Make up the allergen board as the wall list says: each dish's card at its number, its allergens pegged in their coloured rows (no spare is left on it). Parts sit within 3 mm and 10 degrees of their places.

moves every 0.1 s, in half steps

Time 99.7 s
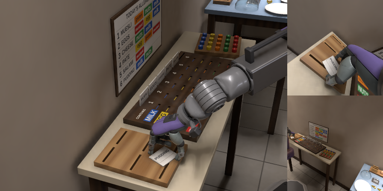C532 R507672455500600500404500528038t517508622i515587623m506536587r491531578l482532570e557616463

R502500501500482500500
R502500501500482500500t498501500
R502500501500474502500
R500500502500466502500
R501500504500464502500t497500501
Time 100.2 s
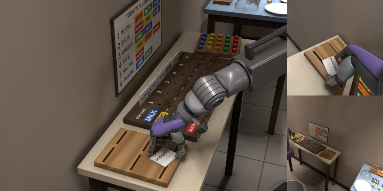C532 R508672455500600500400500508037t516509622i515587623m506536587r491531578l482532570e557616468

R501500504500462500500
R500500502500462500500
R500502502498462500500t497499500
R500502502499460502500
R501502504499460502500
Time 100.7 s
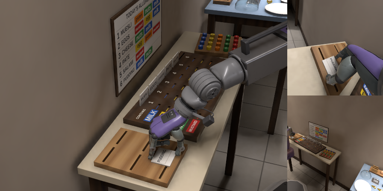C532 R508672455500600500403500477038t516509622i515587623m506536587r491531578l482532570e556616475

R501500504500460502500t497499500
R500502502500462500500
R500502502498462500500t497499500
R500500502498460500500
R500500502499460502500t497500499
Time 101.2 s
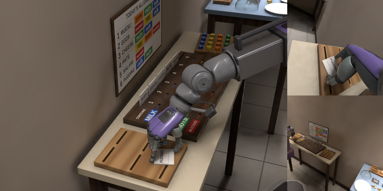C532 R508672455500600500414500448038t515508622i515587623m506536587r491531578l482532570e552616481

R500500502499460502500
R500500502498460500500
R500500502500462500500
R500500502500462500500
R500500502500462500500t500500501
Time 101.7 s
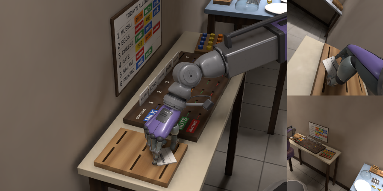C532 R508672455500600500435500424038t514508621i515587623m506536587r491531578l482532570e546617486

R500500502498462500500
R500500502498462500500
R500500502498462500500
R500500502500460500500
R500502502500460500500
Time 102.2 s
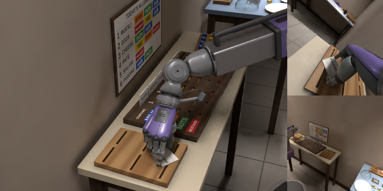C532 R508672455500600500462500408038t515508622i515587623m506536587r491531578l482532570e539617489

R500502502498462500500t499501500
R499500502498462500500
R499500502498462500500t499500500
R498502500500462500500
R500502500500462500500
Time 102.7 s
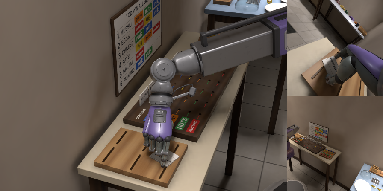C532 R507672455499600500492500400038t517509622i515587623m506536587r491531578l482532570e530617489

R500500502500462498500
R500500502498466499500
R500500502498472499500
R502502501500482500500
R502502501500490500500t499501500
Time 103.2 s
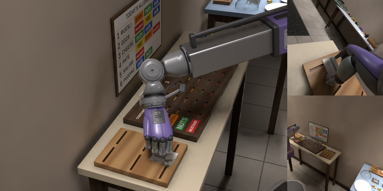C532 R507672455500600499517499401038t517508622i515587623m506536587r491531578l482532570e523617488

hold
R500500500t499501499
R500500500500508500500
R500496500500514500500
R502486501500512500500t500501500
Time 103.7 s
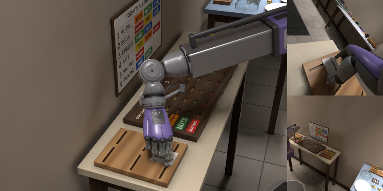C532 R507672455500600500515500401037t516509621i515587623m506536587r491531578l482532570e524617488

R502476501t500500501
R502470501t499499501
R502470501
R500474502
R500482502
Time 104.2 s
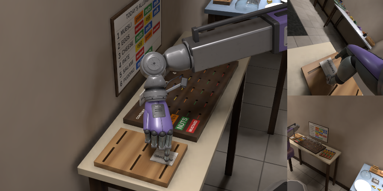C532 R507666455500600500512500401038t515508622i515587623m506536587r491531578l482532570e525612489

R502490501
hold
hold
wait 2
R500498502500504500500t500503500i500496500
R500498500500506500500t500506500i500492500
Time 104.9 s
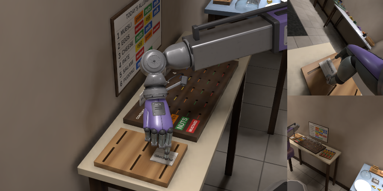C532 R507665455500600500512500401037t515509622i516586623m506536587r491531578l482532570e525611489

R500498500500516500500t500509500i500490500
R501498498500524500500t499509500i499489500
R501498496500532500500i499489500
R501498496498538500500t500505500i500489500
R499498496498540500500t500505500i500496500
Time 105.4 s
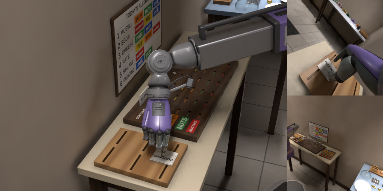C532 R507666454500600500491500400018t515520622i515569623m506536587r491531578l482532570e530611489

R501498496500542500500t500506500i500496500
R499496494500540502500t500507500
R501496494500542502500t500504500
R499498496500540500500t500505500
R499498496500540500500t501504499i501496499
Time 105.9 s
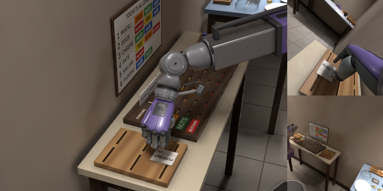C532 R507665453500600500458500409009t515527622i515565623m506536587r491531578l482532570e539611487

R499498496500540500500t500501500i500501500
R501496496500540502500t500501500i500501500
R501498496500542502500
R499498494500542502500
R499498494500542500500
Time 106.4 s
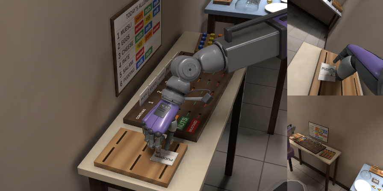C532 R506666451500600500430500428006t515530622i516565622m506536587r491531578l482532570e546611482

R499496496500540500500
R501498496500540500500
R499498494500540502500
R499498494500542500500
R499496494500542500500
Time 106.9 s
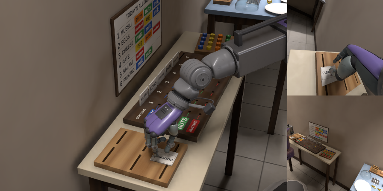C532 R505665450500600500411500455006t515530622i516565622m506536587r491531578l482532570e551611476

R499498496500542500500
R501498496500540502500
R499498496500542500500
R499498496500542500500
R499498496500542500500
